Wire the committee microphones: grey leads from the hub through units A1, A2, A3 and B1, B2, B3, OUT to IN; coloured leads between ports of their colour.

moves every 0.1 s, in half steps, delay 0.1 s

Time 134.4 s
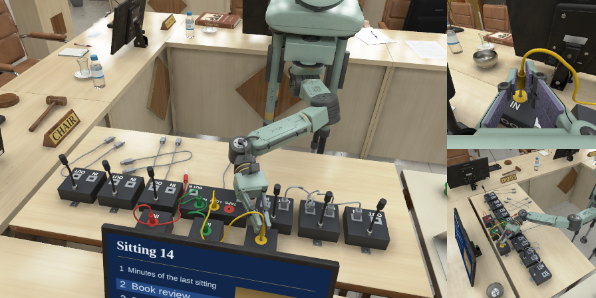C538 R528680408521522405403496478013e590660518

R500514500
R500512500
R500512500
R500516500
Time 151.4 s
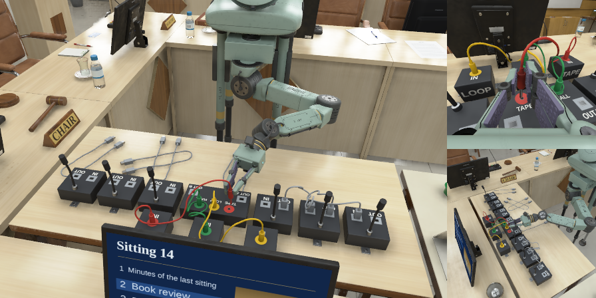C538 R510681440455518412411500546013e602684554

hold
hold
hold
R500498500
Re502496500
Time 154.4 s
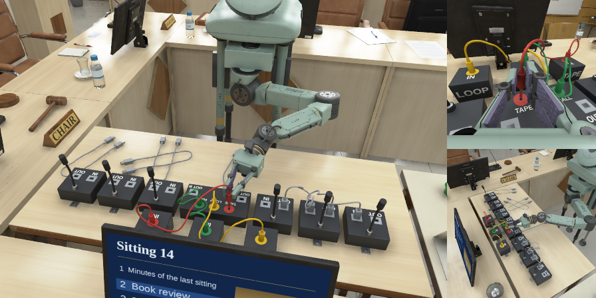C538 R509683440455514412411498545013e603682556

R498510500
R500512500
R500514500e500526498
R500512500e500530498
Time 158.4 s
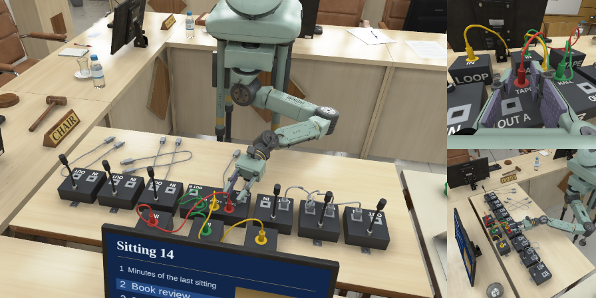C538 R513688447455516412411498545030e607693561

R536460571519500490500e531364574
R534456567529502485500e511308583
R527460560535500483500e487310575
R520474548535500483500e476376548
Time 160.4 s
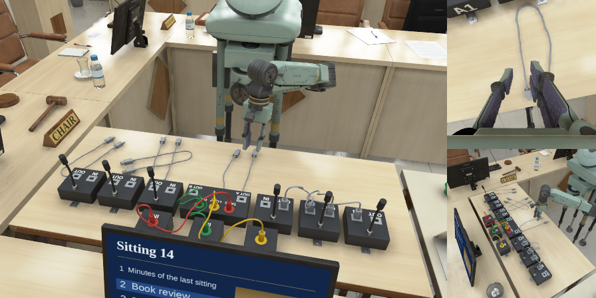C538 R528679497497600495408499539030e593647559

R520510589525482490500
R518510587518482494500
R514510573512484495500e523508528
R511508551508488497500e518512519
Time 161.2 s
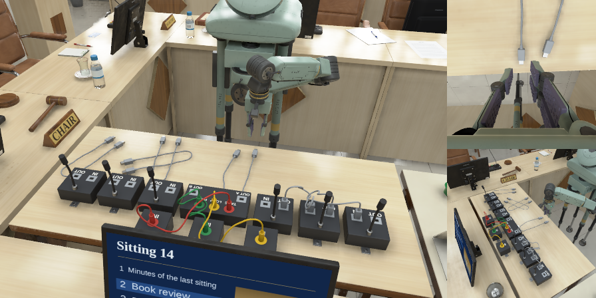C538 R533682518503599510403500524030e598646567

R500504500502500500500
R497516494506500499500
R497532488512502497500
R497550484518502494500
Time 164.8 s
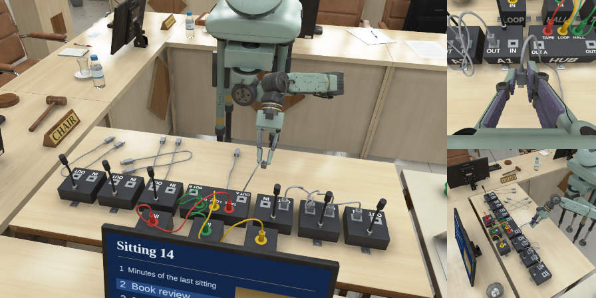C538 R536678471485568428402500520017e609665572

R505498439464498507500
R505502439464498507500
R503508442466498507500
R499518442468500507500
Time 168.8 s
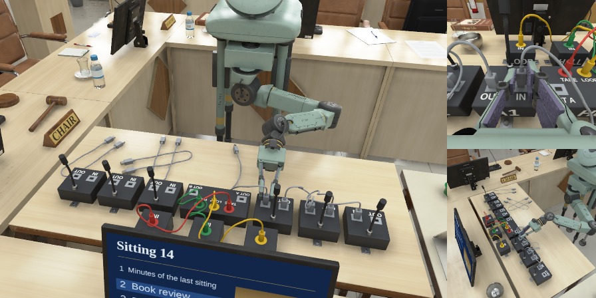C538 R536689447482531407402500519017e609693565

R502518498
R502520498504500500500
R500522498506500499500
R500526498508498499500
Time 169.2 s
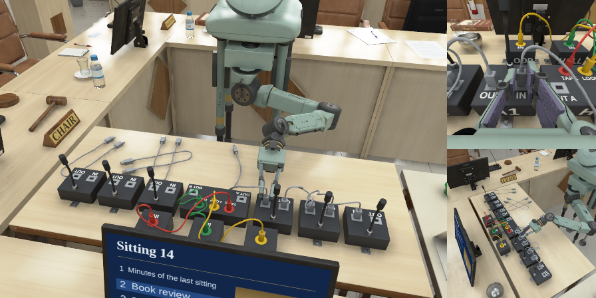C538 R536690447482530406402500519017e609695566

R500528496
R500528496508500499500
R500530496510500499500
R499534494
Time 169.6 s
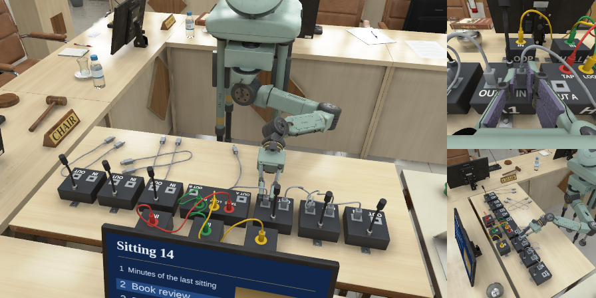C538 R536691447482531407402499519017e609695566

R499540494512500497500
R499544494514500497500
R500506496500500500500
R500504496
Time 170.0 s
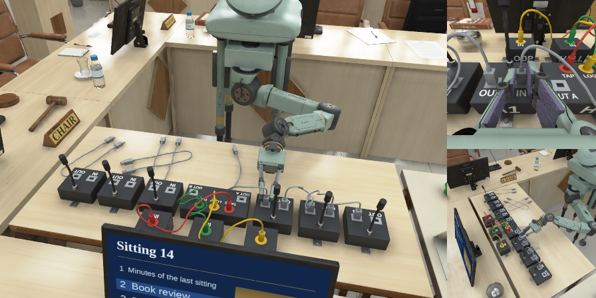C538 R536691447482530406402500519017e609697566

hold
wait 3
R500506496
R500508496
hold
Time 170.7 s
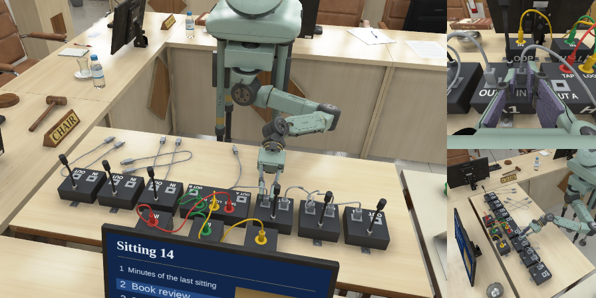C538 R536691447482531407402500519017e609696566

hold
R500502496
R500496496502500500515
hold
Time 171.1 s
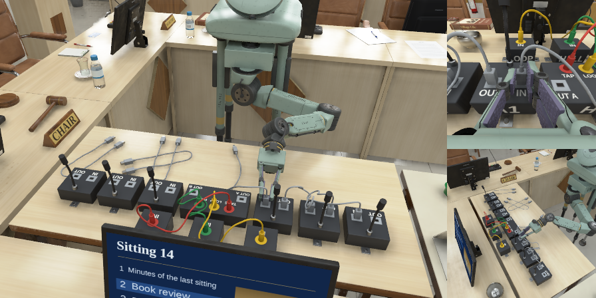C538 R536691447482531407402500519017e609696566

R500498496
hold
R500500502
R504492518
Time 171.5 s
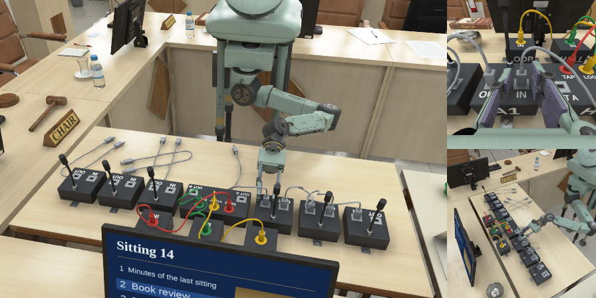C538 R536690446482531407402500519032e609696565

R507484538502500500500e512480525
R509476557506498499500e519462538
R508470570512498499500e517452539
R498474568522496496500
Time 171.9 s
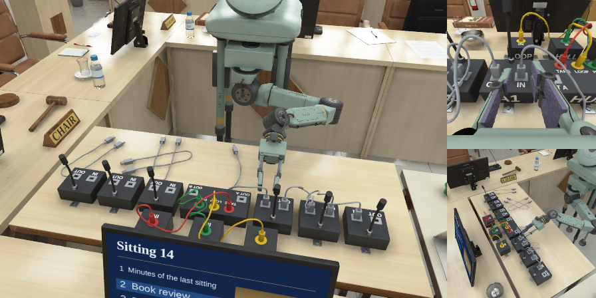C538 R538686458483535408402499518032e612689573

R488480565530492495500
R481484562534490495500
R477488558536490495500
R477490554536490495500
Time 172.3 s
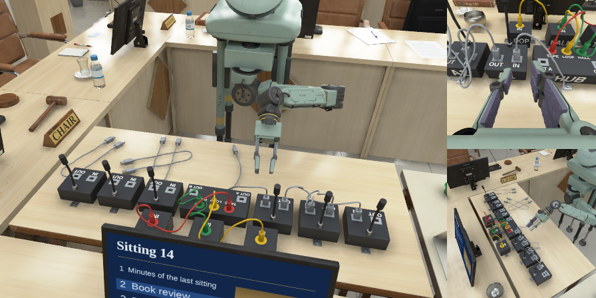C538 R534682471490556418401499511032e611673573

R477490554536488497500
R477490554536488497500
R479490554536490497500
R479494554536490499500
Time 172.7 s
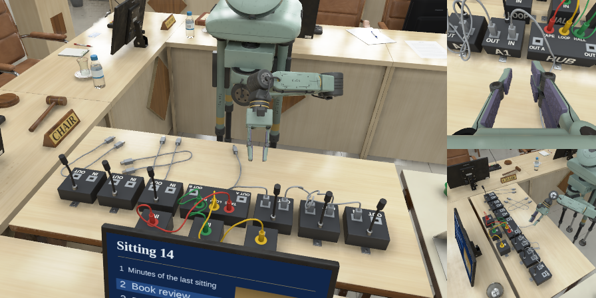C538 R529680484498577436400500502032e605659568

R477496554536488501500
R477498554536488501500
R477498556536490501500
R477500556536490501500
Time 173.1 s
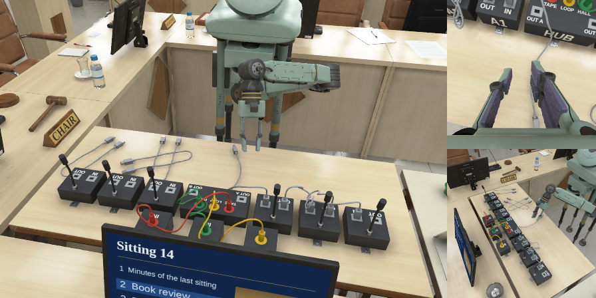C538 R524679496502591459400500494032e599651564

R477502556536490503500
R477504554534488503500
R477506556535488505500
R477508556537490505500
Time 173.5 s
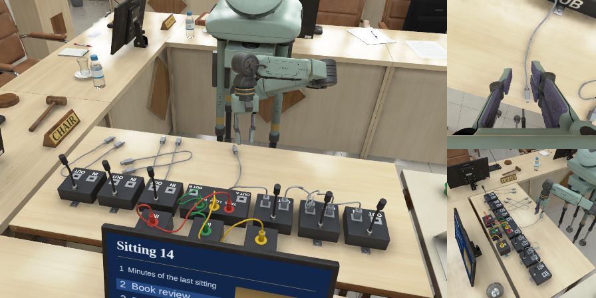C538 R520680507502598480401500486032e595646561

R477508556537490505500
R478506552533490505500
R482504544527490506500
R487504535522492504500
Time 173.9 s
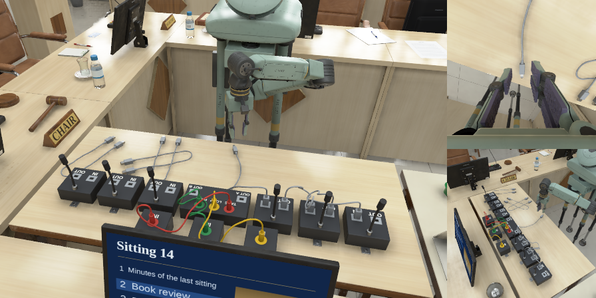C538 R515681518499600503402500479032e592645558

R490504525516496503500
R493502513508498503500
hold
hold
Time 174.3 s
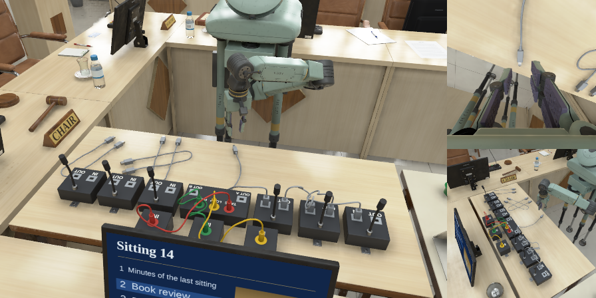C538 R514682522497599511403500477032e592646557

hold
R502506498506502501496
R502514496512502503500
R503520494518504504500
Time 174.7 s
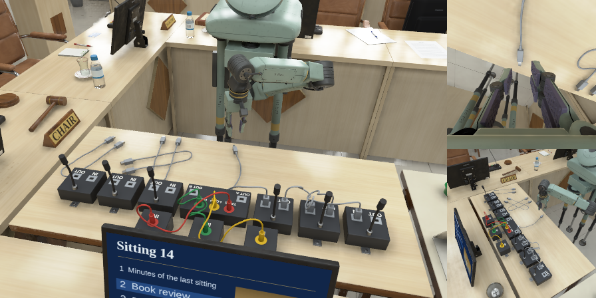C538 R514683521496599515403499478028e592647556

R503522492524504504500
R503526490527504506500
R503528492529504506500
R503532492529506506500
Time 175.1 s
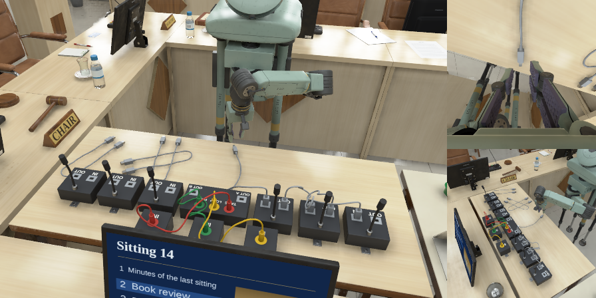C538 R515689519493594534402500481028e590654550

R503536492529506506500
R501548494522502504500e494530478
R502554498514500501500e497506494
R500548500506502501500
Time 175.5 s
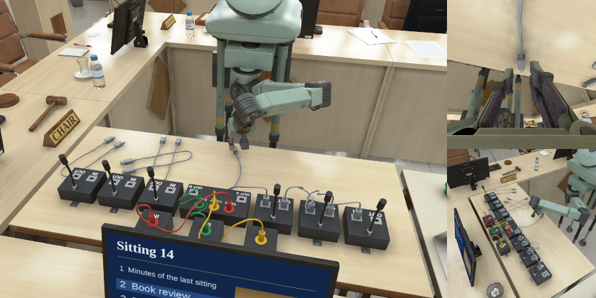C538 R515699518492586550401500483028e589659545

R500534500502500502472
R500520500
R500508502
hold
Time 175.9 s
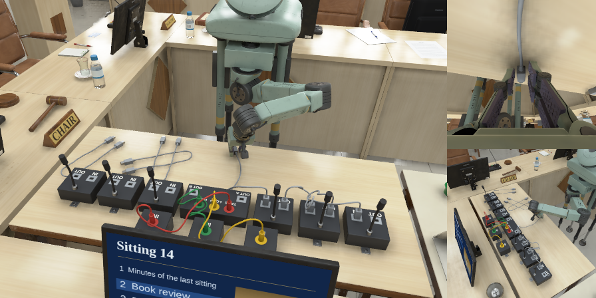C538 R515703518491586551401499483016e589661545

hold
hold
hold
hold
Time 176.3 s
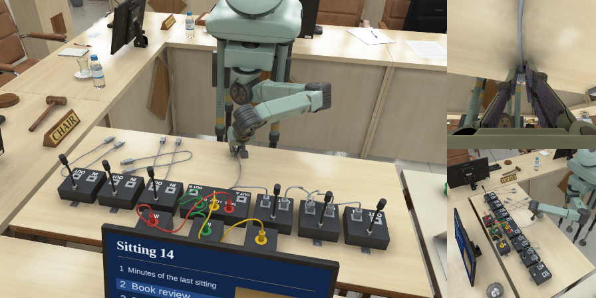C538 R515703518490586551401499483014e589661545

R502490500494500497500
R502476500486500495500
R500460498476498496500
R500452498471496494500
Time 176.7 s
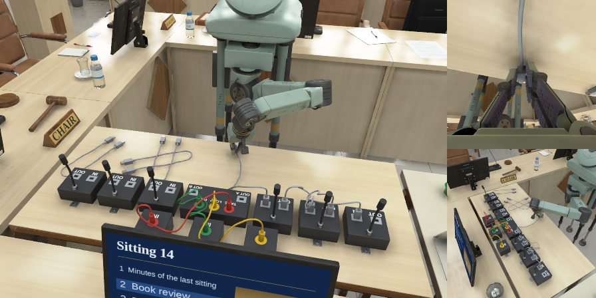C538 R515698518492591542402500483014e590656548

R502456498471488492500
R500466498471480492500
R500476496473476492500e515482529
R500484496475474492500e514494521
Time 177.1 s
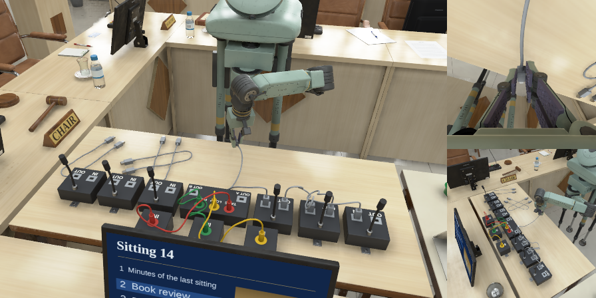C538 R515691517494598521405501470014e592648555

R502490498477472492500e510492519
R502488500479472490500e507496513
R500486498479472490500e501488512
R500488496479472488500e497486506
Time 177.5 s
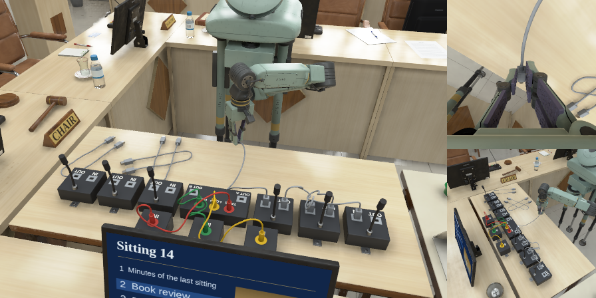C538 R516688517498600503413500451014e593647559

R502488498479472486500e492488501
R502488498480472484500e488480501
R502486498480472484500e483482493
R502486500482472483500e479480492
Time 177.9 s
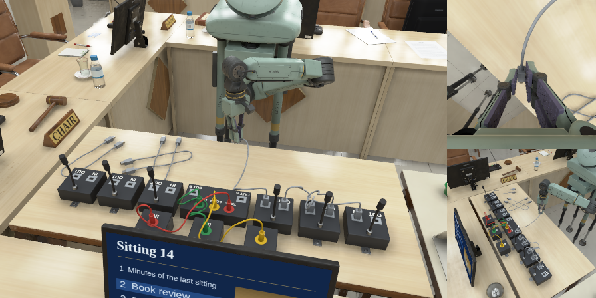C538 R516685516511599489425500434014e591643558

R502488500482472481500e475474492
R502486500484472481500e471478485
R502486500484474481500e469476487
R502490498486476483500e468470497
